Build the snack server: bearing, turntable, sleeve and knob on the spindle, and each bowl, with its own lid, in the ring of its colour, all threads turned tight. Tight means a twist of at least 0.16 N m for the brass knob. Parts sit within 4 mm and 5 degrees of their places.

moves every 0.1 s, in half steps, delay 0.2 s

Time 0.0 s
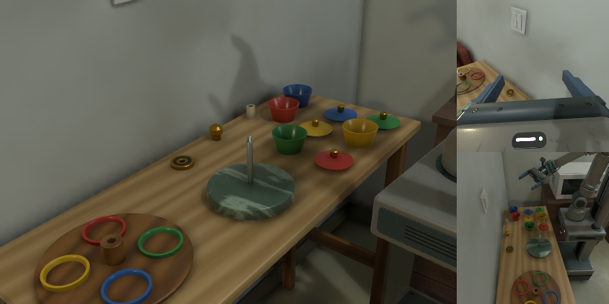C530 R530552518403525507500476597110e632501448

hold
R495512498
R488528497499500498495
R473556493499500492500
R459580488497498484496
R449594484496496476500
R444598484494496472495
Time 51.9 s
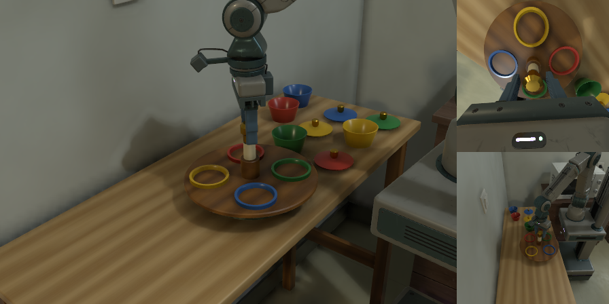C530 R509614463501600500487500599048e583509451

R500500500500466500500
R500500500500422500500
R501500502500390500500
R501498502498382501500
R500498500498380501500
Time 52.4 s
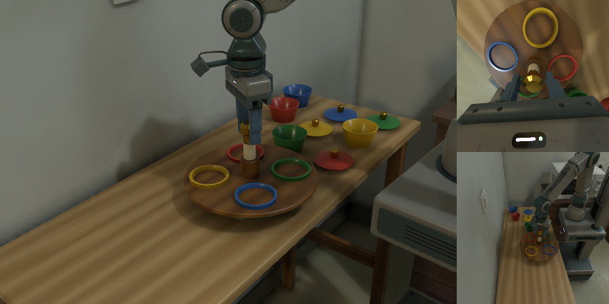C530 R509614463502600500454501589048e582508452

R500500500498380501500
R500500500500380500500
R500500500500380500500
R500500500498380501500
R500500500498380501500
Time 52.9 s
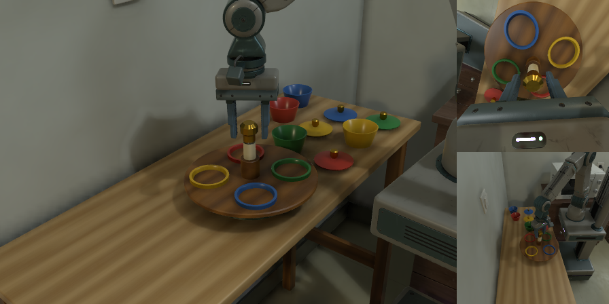C530 R509614463502600500400502504048e583508458

R501500502500380500500
R502500499500382500500
R500500500500382500500
R500500500500380500500
R501500502500380500500
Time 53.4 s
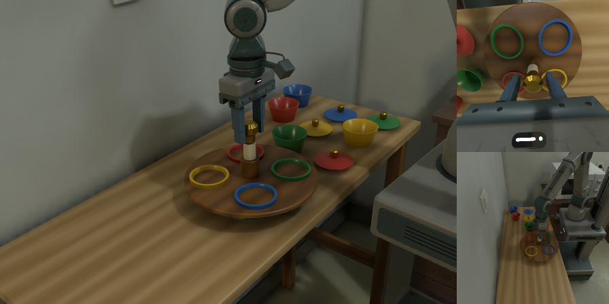C530 R509614463501600500446501416048e583508462

R502500499500380500500
R501500502500380500500
R500500500499380498500
R500500500499380498500
R500500500498380501500
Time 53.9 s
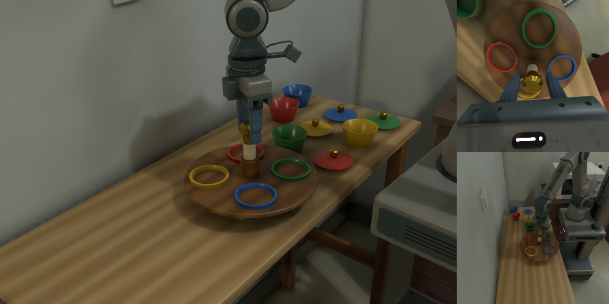C530 R509614463501600501546500411048e583508467

R500498500498382501500
R500498500500382500500
R500500500500380500500e500502513
R500500500500380500500
R500500500498380501500
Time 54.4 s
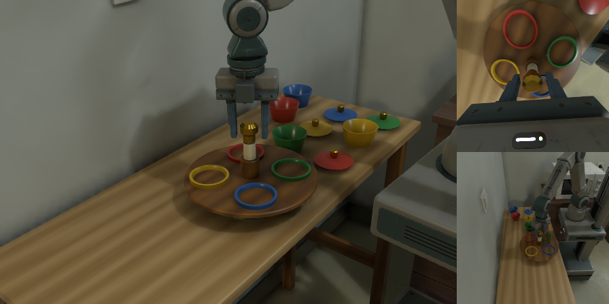C530 R509613463501600500600499495048e583508472

R500500500498380501500
R501500502500380500500
R503500501500380500500
R500500500500382500500
R500500500499382498500
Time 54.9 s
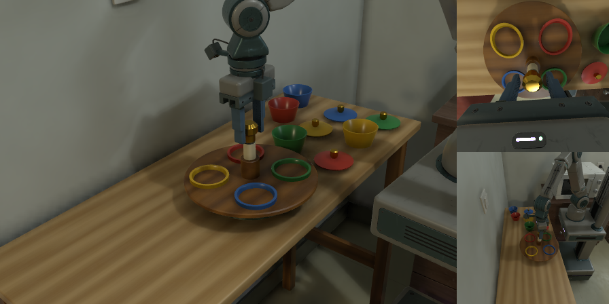C530 R509613463501600500553499585048e583509477

R500500500499414498500
R500500500498458501500
hold
R500500500500500500500
hold
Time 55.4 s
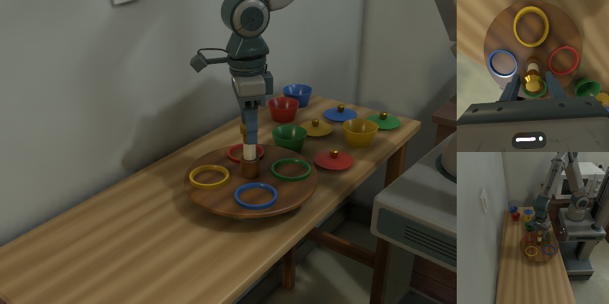C530 R509613463501600500486500599048e582511483

hold
R501500502500502500460
R501500502500500500460
R500500500500500500460
R500500500500500500490
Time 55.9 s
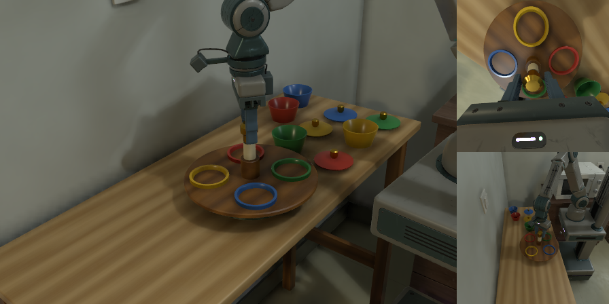C530 R509614463501600500487500599032e582511483

R500500500500514500490
R500500500500556500490
R500500500500596500500
R500500500502616499500
R501500502502620499500
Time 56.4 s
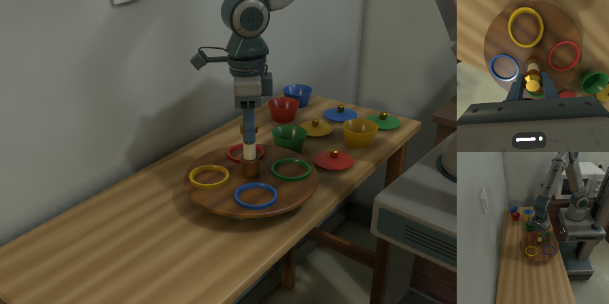C530 R509614463501600500511500599032e582511482

R501500502502620499500
R501500502502620499500
R501500502502620499500
R501500502502620499500
R501500502502618499500
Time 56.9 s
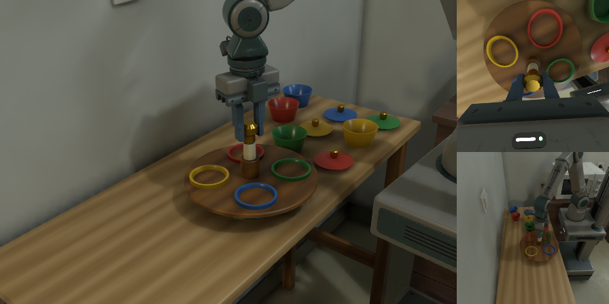C530 R509614463501600499591499541032e583509475

R501500502502620499500
R503500501501620497500
R503500501501620497500
R503500501501620497500
R503500501501620497500
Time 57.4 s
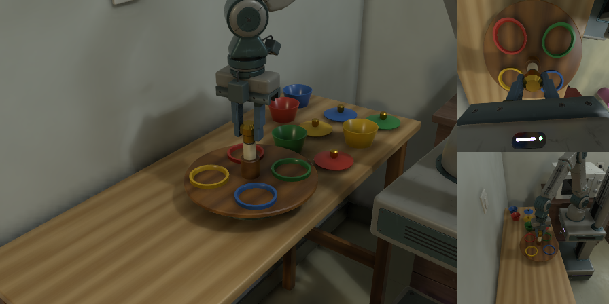C530 R509614463500600500581500441032e583508470

R503500501501620497500
R503500501501618497500
R503500501499618498500
R503500501499620498500
R503500501499620498500
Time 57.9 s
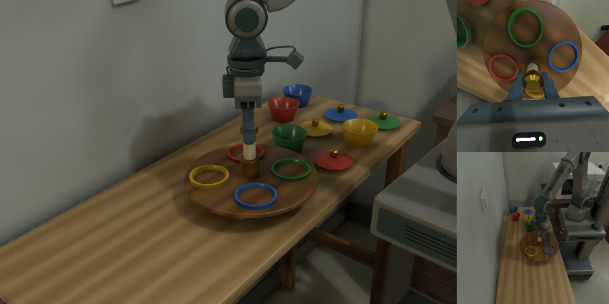C530 R509614463501600500490500400032e583508465

R503500501499620498500
R502500499499620498500
R502500499499620498500
R502500499499620498500
R502500499499620498500
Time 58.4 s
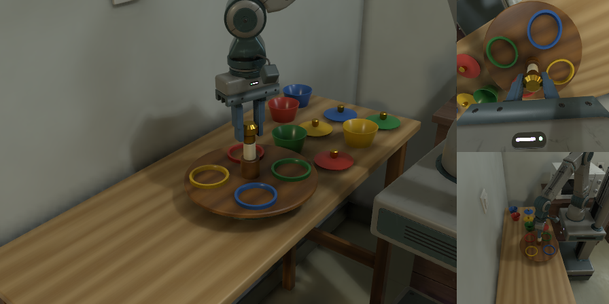C530 R509614463501600500409501459032e583508461

R502500499499620498500
R502500499499620498500
R502500499499620498500
R502500499499620498500e497502475
R500500500499620498500
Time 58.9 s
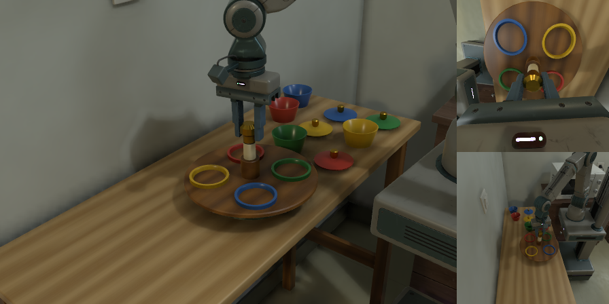C530 R509614463501600500419501559032e583508457

R500500500499606498500
R500500500500564500500
hold
hold
R500500500499500498516
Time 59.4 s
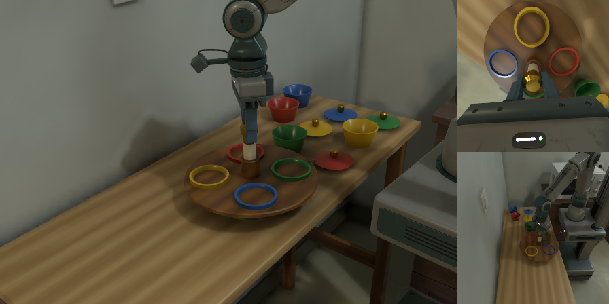C530 R509614463501600500486500599032e583508452

hold
R500500500500500500500
hold
R500498500500498500500
R500500500500466500500
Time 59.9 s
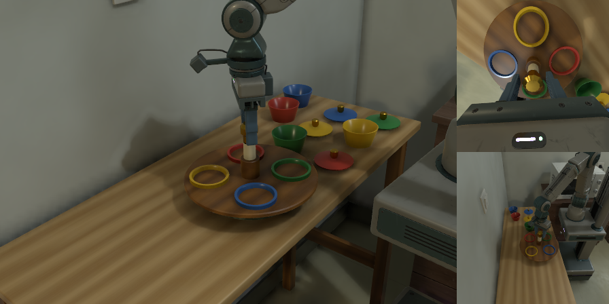C530 R509614463501600500487500599048e582508452

R500500500500422500500
R501500502498390501500
R501498502498382501500
R501498502500380500500
R500500500500380500500
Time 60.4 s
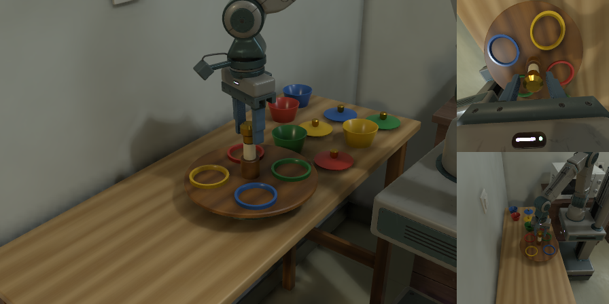C530 R509614463501600500436501577048e583508454

R500500500500380500500
R500500500498380501500
R502500499498380501500
R500500500500380500500
R500500500500380500500
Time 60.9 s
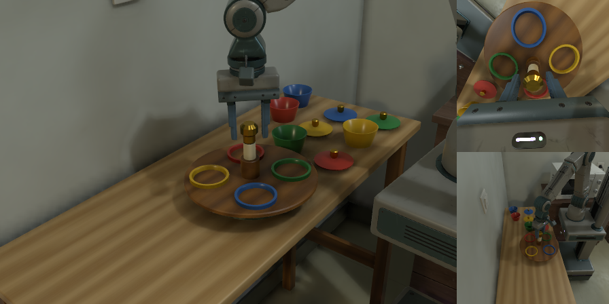C530 R509614463501600500401501483048e583508459

R500500500500382500500
R500500500500382500500
R500500500500380500500
R500500500499380498500
R501500502499380498500
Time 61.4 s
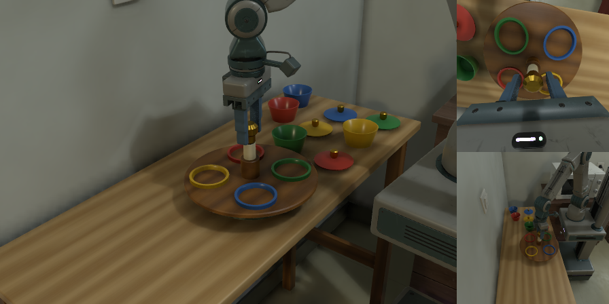C530 R509614463501600501465501406048e583508464

R500500500498380501500
R500500500498380501500
R500500500500382500500
R500500500500382500500
R500498500500380500500
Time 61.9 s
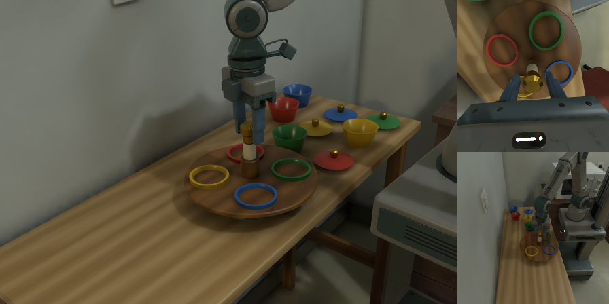C530 R509614463501600500564499423048e583508469

R501498502500380500500
R500500500498380501500
R500500500498380501500
R501500502500380500500e499502516
R502500499500380500500
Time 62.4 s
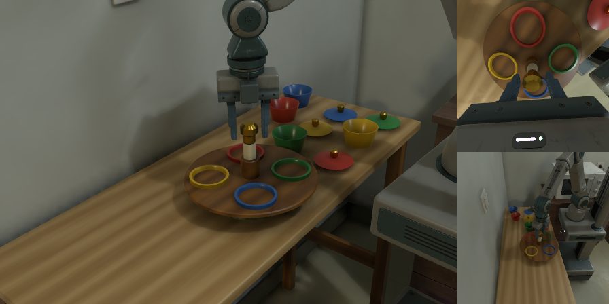C530 R509614463501600500599499517048e583509474

R501500497500380500500
R501500502500382500500
R501500502500382500500
R500502500499382498500
R500500500497414499500
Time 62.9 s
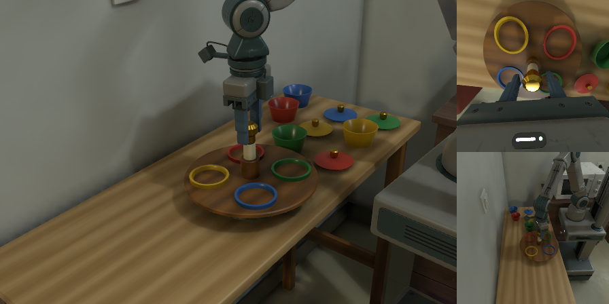C530 R509614463501600501535499594048e582510479

R500500500498458501500
hold
hold
hold
R501500502500502500460
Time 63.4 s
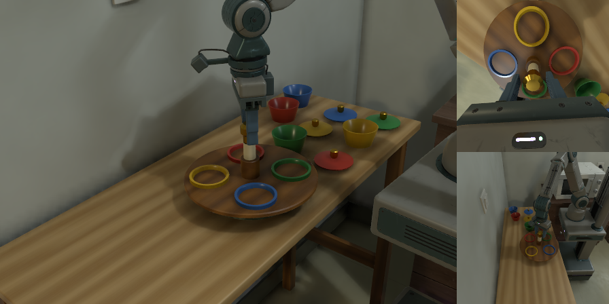C530 R509614463501600500486500599048e582511484

R500500500500500500460
R500500500500500500463
hold
R500500500500514500500
R500500500500556500500
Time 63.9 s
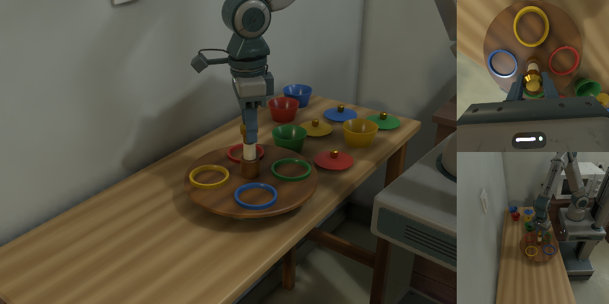C530 R509614463501600500486500599032e582511484

R500500500500596500500
R500500500502616499500
R498500501502620499500
R499500503502620499500
R499500503502620499500
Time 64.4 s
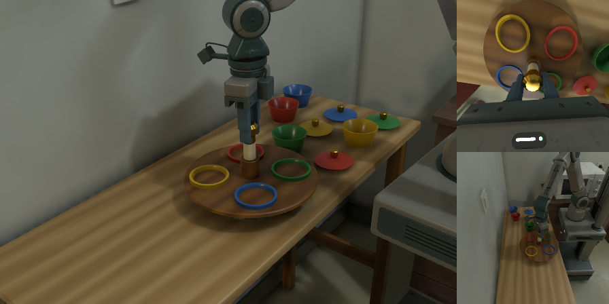C530 R509614463501600500550500587032e582510480

R501500502502620499500
R501500502502620499500
R502500504502620499500
R502500504502620499500
R502500504501620497500
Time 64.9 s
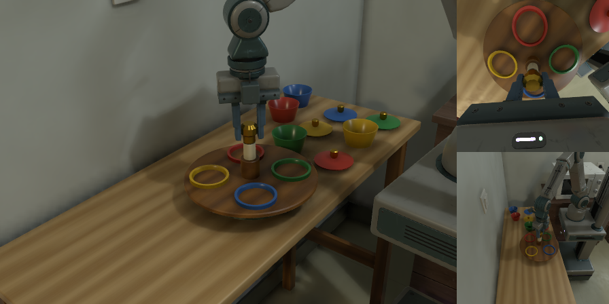C530 R509614463501600500600499500032e583508474

R503500503501620497500
R503500503501618497500
R503500503501618497500
R503500503501620497500
R505500502499620498500
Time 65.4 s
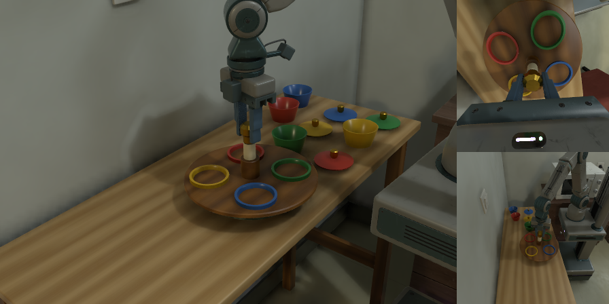C530 R508614463501600500550500414032e583508469

R505500502499620498500
R504500500499620498500
R504500500499620498500
R504500500499620498500
R504500498499620498500
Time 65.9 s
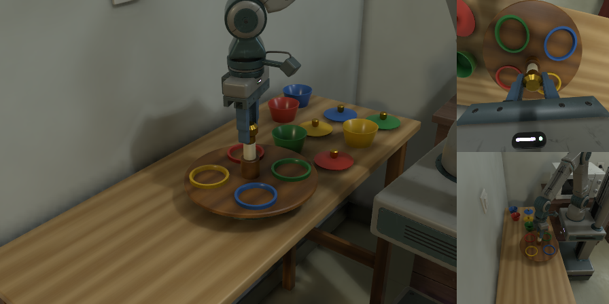C530 R508614463501600500450501413032e583508464

R504500498499620498500
R504500498499620498500
R504500498499618498500
R502500499499618498500
R501500497499620498500
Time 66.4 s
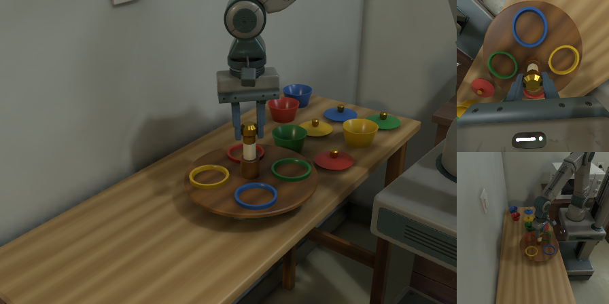C530 R509614463501600501400501500032e583508460

R501500497499620498500
R501500497499616498500
R499500498499606498500
R499500498500592500500
R499500498500578500500
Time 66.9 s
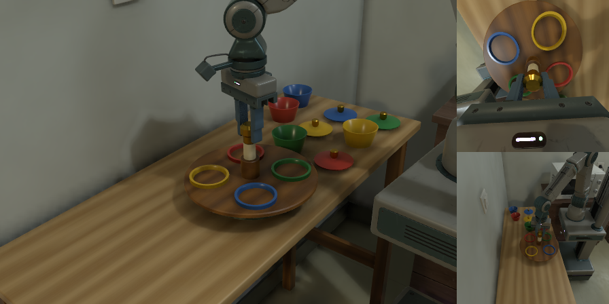C530 R509614463501600500448500585032e583508455

R500500500500564500500
R500500500500550500500e498504481
R500500500499538498500e496506473
R500500500500524500500
R500500500500512500500
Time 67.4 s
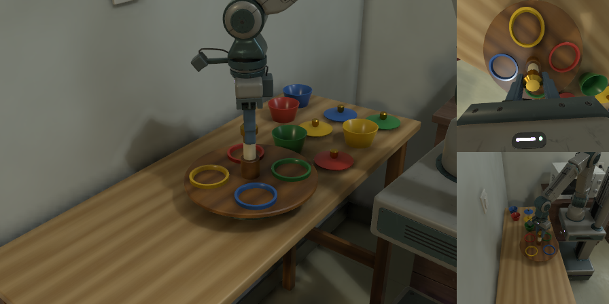C530 R509614463501600500501500600033e583508451

R500500500
hold
R500500500500502500523
hold
hold
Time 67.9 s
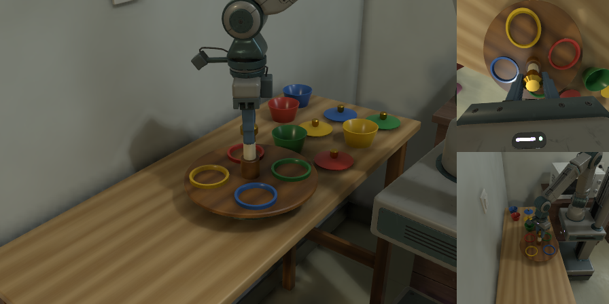C530 R509614463501600500508500600033e582509449

hold
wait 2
R500480500e509496496
R502458504500500500503e520492495
R511436519499500503500e536484508
R524434542500500504509
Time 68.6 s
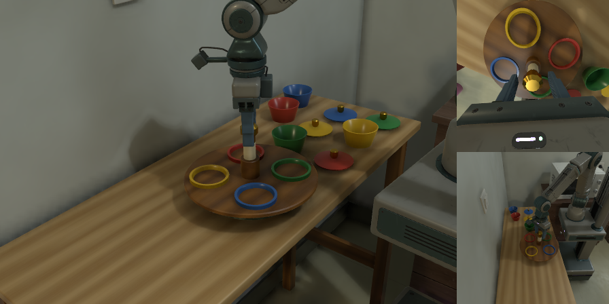C530 R509613463501600500509500600056e583509449

R536460569501500511500
R546494587503500516509
R548522595503500521500
R547534593503498521510
R546544591503498521500
